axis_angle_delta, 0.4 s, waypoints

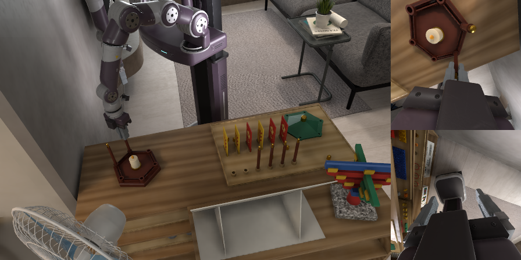R 329 -117 170, 0 -1 -100, 0 -100 1, 94. L 508 228 135, -1 0 -100, 35 -94 0, 11. Base. Camera 769 1152 996, -40 -60 -70, -77 63 -10

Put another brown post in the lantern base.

right position: 0.0 0.1 0.0; rotation: -0.17 0.88 -0.45 0.1
left position: 0.1 0.0 -0.6; rotation: 0.78 -0.62 -0.09 0.8; gripper: 3.2
base: 0.1 0.0 0.0
